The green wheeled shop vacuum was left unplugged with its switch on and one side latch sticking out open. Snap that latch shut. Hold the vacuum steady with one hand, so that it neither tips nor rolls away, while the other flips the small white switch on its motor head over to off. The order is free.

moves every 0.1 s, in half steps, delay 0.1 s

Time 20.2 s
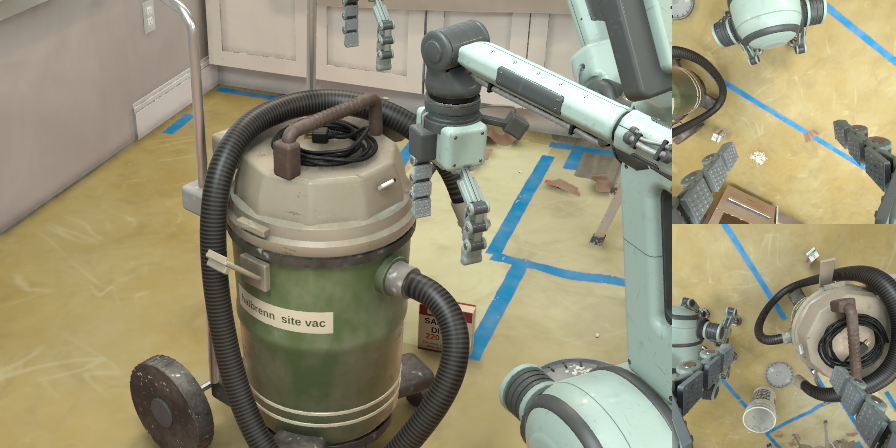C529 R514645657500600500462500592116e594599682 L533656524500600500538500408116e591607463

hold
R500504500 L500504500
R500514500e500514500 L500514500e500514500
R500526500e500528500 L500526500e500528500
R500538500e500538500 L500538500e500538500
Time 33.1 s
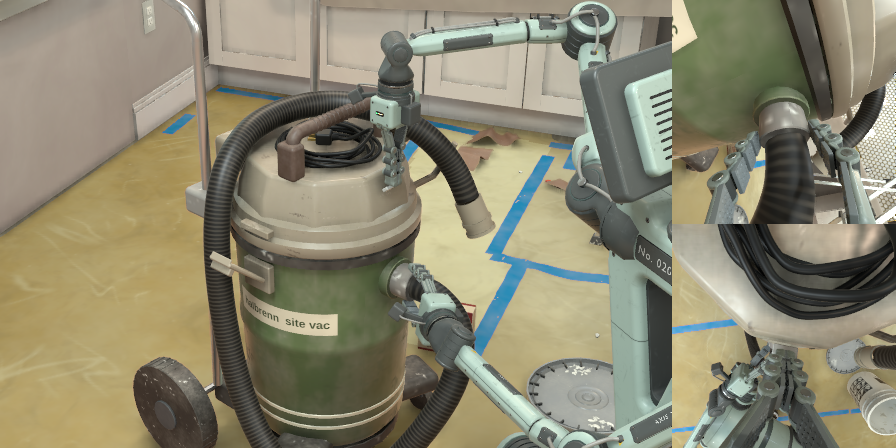C529 R528710680500600500568500573000e612644688 L538763667479512597513402515064e592753533

R502518498
R502512498
R502512498
hold
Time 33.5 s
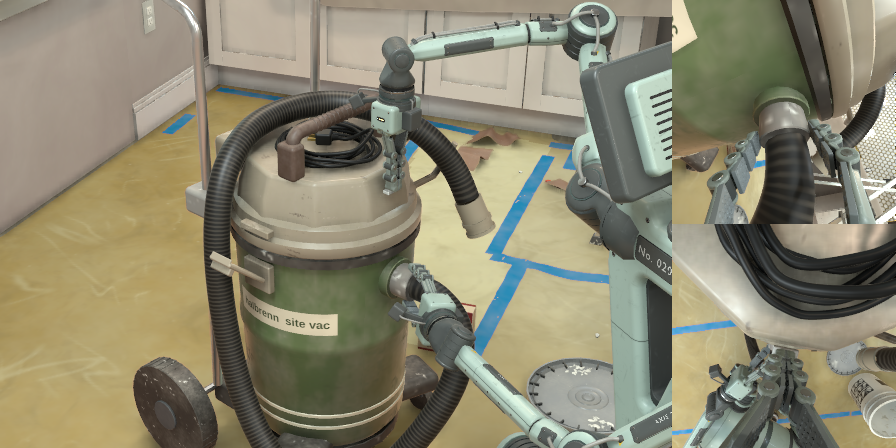C529 R528712680499600501568500573000e613644688 L538763667479512597513402515064e592753533

hold
R504496484
R502480468500500500500
R480478454502500504500
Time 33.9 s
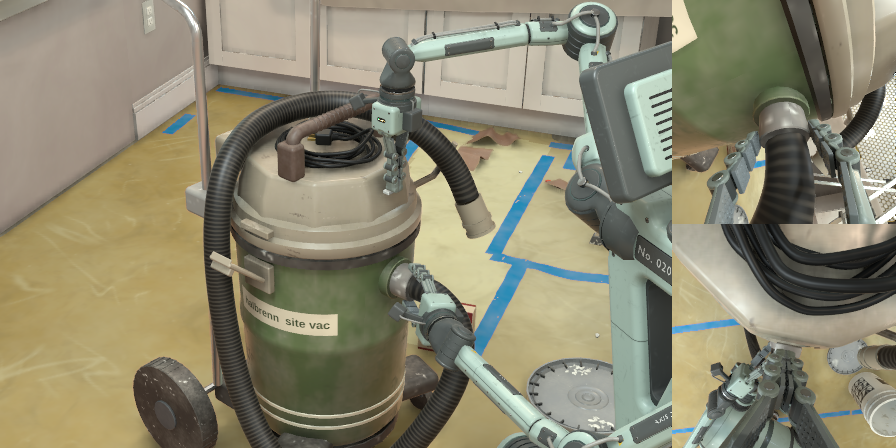C529 R528712678500600500568500573000e613644688 L538763667479512597513402515064e592753533

R456490444504500504500
R436512438506500504500
R426524438506500506500e418504498
R420530442504500508500e414510495
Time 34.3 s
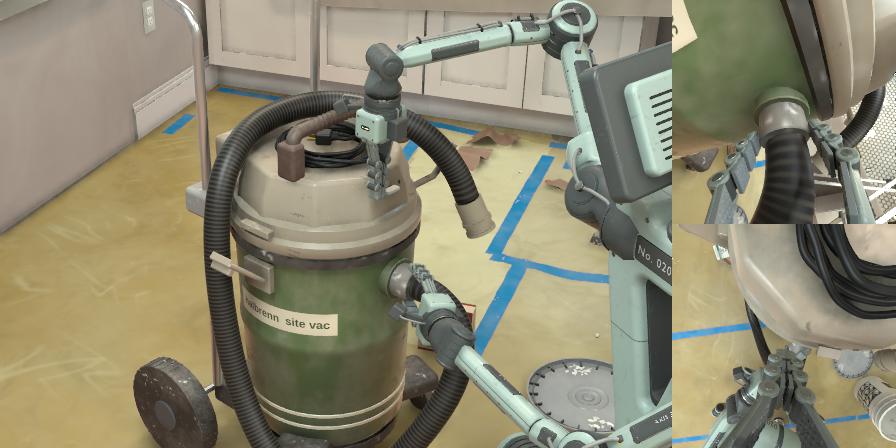C529 R518711666497600504568499573000e603643688 L538763667479512597513402515064e592753533

R420532444504500508500e412516493
R416534449504500508500e410518489 L502498500
R414538455504500508500e412518481
R412540463504500508500e416516475
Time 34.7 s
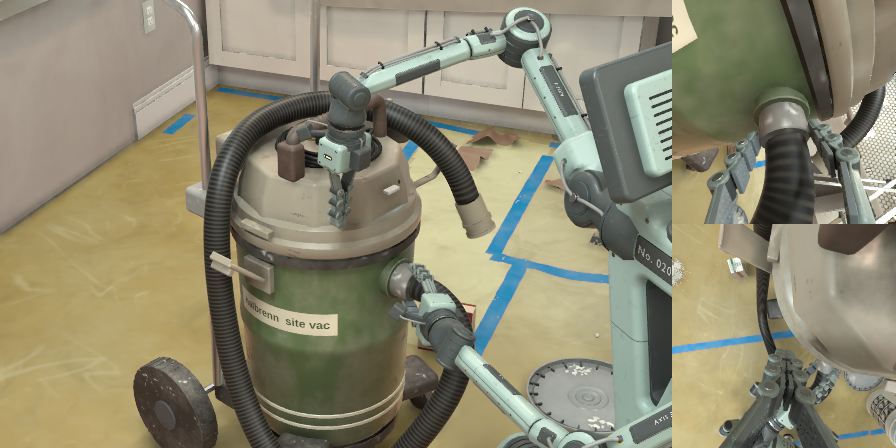C529 R500719654492599508568499573000e583646686 L538763667478512597513402515064e592753533

R410542471504500508500e418510468
R408544477504498508500e422502458
R408546481504498508500
R408546485504500508500
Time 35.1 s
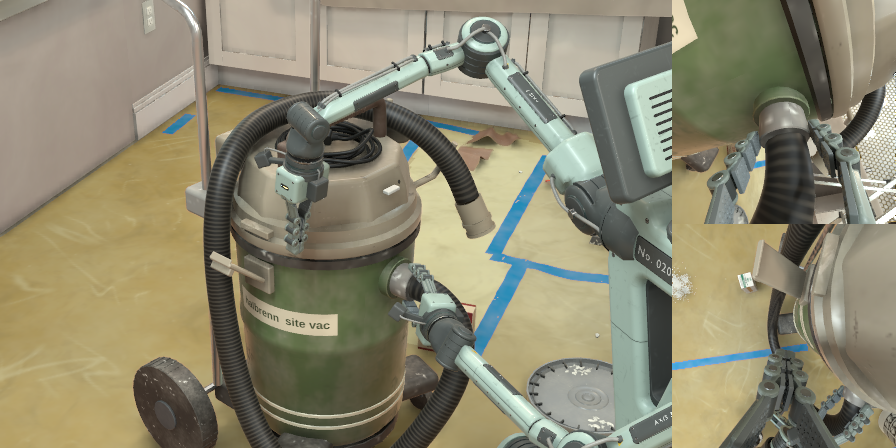C529 R481728648489599512568499574000e564647677 L538763667478512597513402515064e591753533

R408546487504500508500
R408546487504498508500
R410546489504498508500
R414540499504500508500
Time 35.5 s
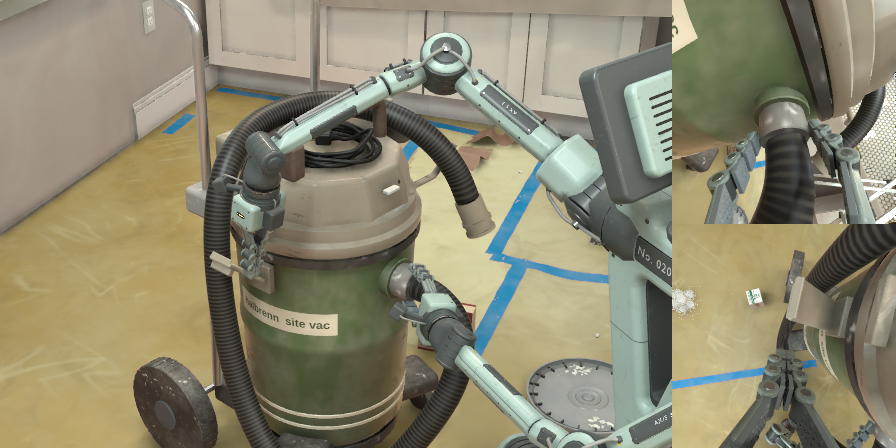C529 R461739645485598515568499574000e547650664 L538763667478512597513402515064e591753533

R424534514504500508500
R442520538
R462504556
R488484550
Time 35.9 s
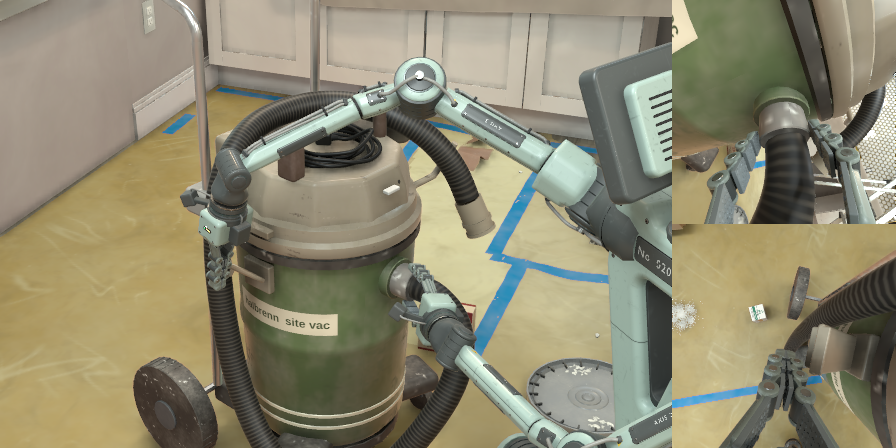C529 R447746650483597517568499573000e536657655 L538763667478512597513402515064e591753533

R508470536
R520462532
R524464530
R528470534
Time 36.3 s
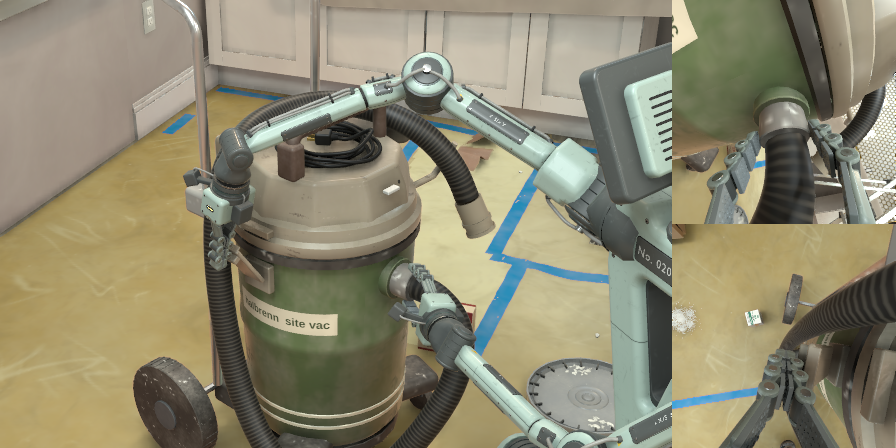C529 R448739658481597517568500573000e540657660 L538763667478512597513402515064e591753533

R530476534
R526484528e528488524
R520490522
R518494518
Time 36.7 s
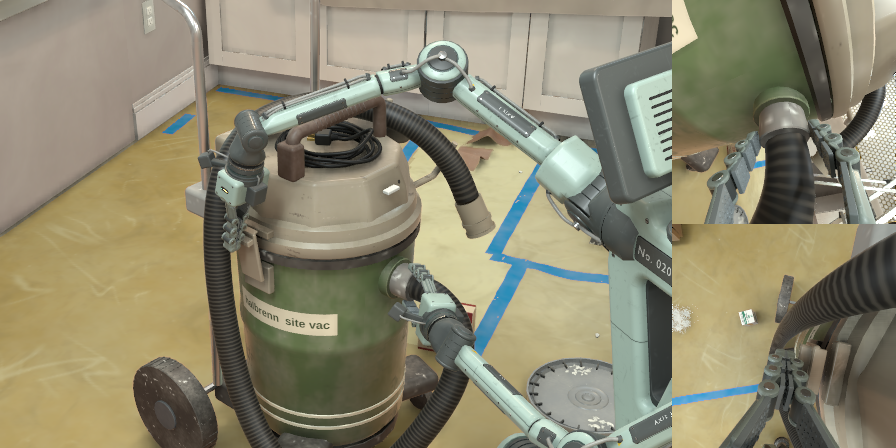C529 R454734664481597517568500574000e547654667 L538763667478512597513402515064e591753533

R516496514500500500500
R514494514
R518496518
R518496520
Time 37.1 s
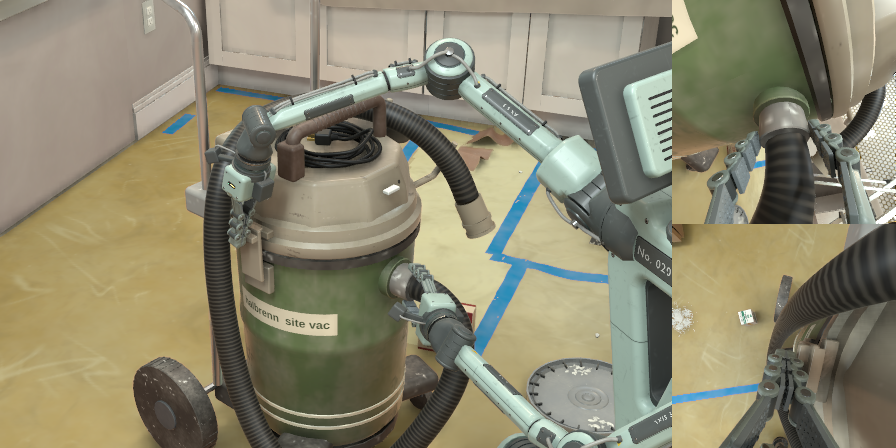C529 R456734666480597516567502574000e550654670 L538763667478512597513402515064e591753533

R518496522
L502498498
hold
hold
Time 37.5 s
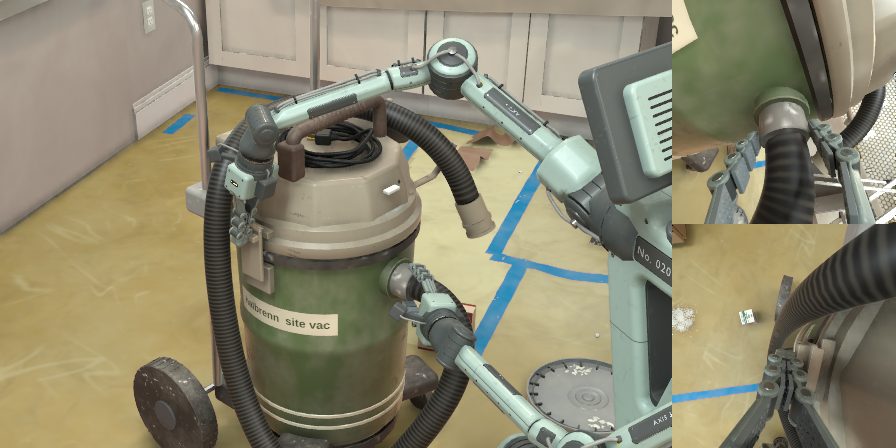C529 R457733667479597515567503574000e552655672 L538763667478512597513402515064e591753533

R506496506 L502498498502500500540
R498496494 L502498498502500500540
R488492476 L502498498500500500540
R482486460502500498540 L500500498500500500540
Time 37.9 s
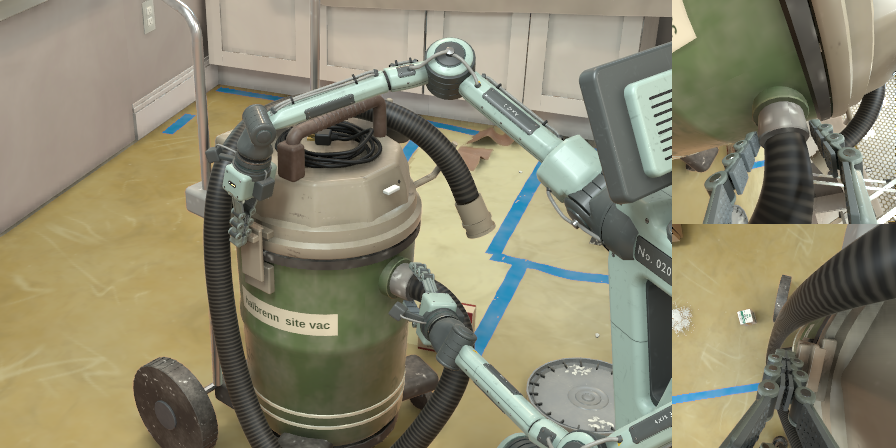C529 R456733666481597517568501574000e550654670 L538762667478512597513402515072e591753533

R480478454502500500540 L500500500502500500539
R486470456502500500540 L502498496
R490464458500500500540 L504486476
R492464460500500500540 L508472452
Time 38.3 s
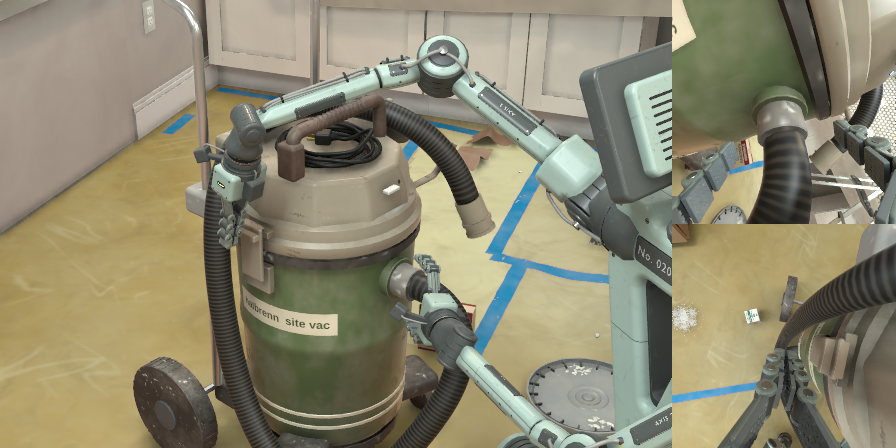C529 R453728656481597518568500574006e546651664 L539762666478511597513402514116e592753532

R492464460500500500540 L514458430e477492414
R494464462500500500540 L518450420e499508414
R494472470500500500540 L516458430
R496480480498500500540 L512470452
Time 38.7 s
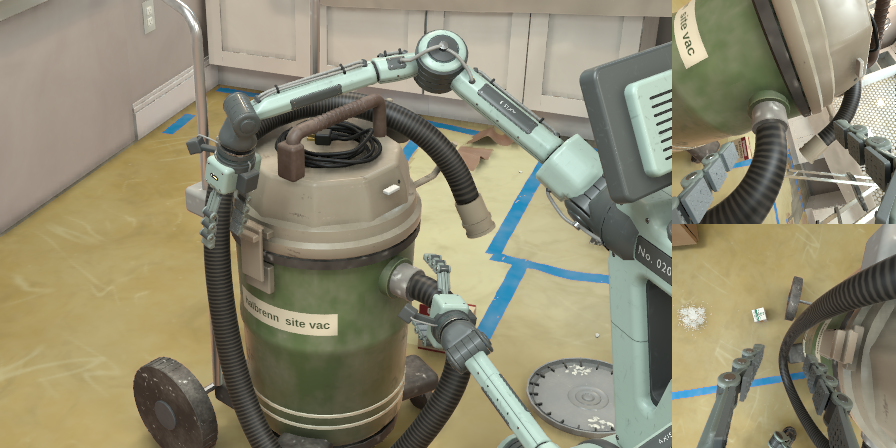C529 R451720648481597518568500574061e544647658 L541753651478511597513402515116e588753515

R498490490498500500540 L506482476
R498496498500500500534
hold
R500502500
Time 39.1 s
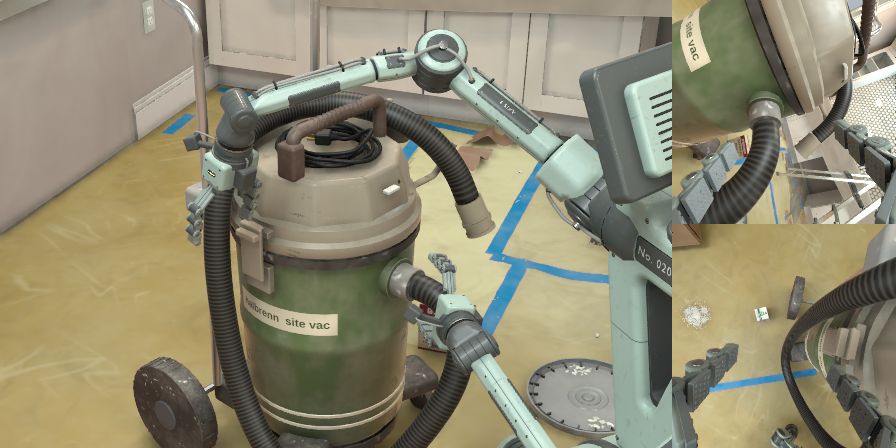C529 R451718646481597518568500573115e544646657 L543750646478511597513402514116e590755510

hold
hold
hold
hold
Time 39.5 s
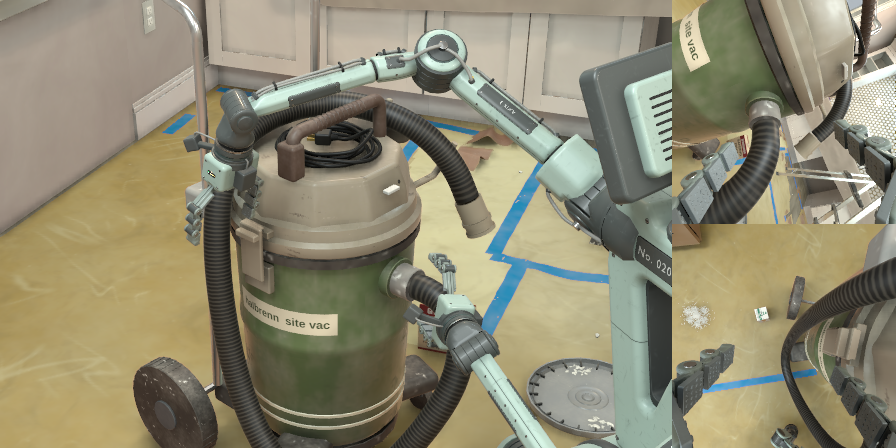C529 R451718646481597518568500573116e543646657 L543750646478511597513402514116e590755510

hold
hold
hold
hold
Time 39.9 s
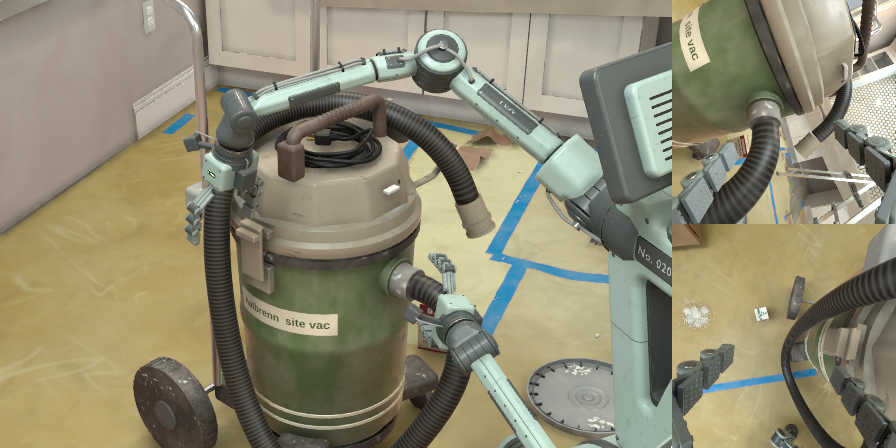C529 R451718646481597518568500573116e543646657 L543750646478511597513402514116e590755510

hold
hold
hold
hold
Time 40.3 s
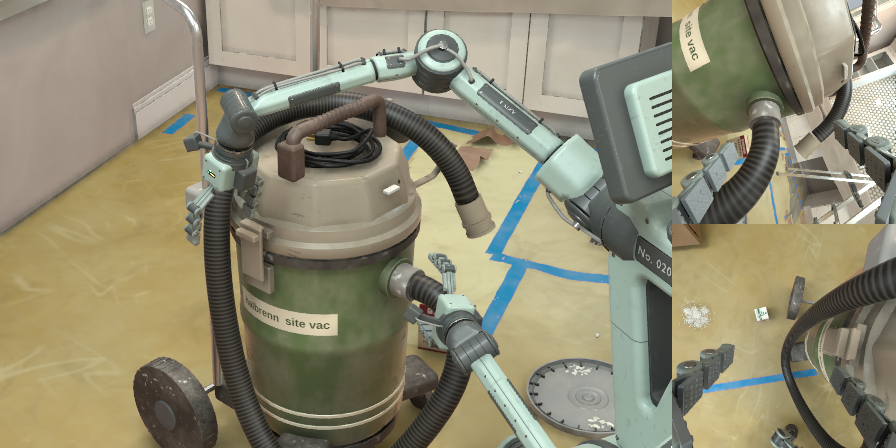C529 R451718646481597518568500573116e543646657 L543750646478511597513402514116e590755510

done
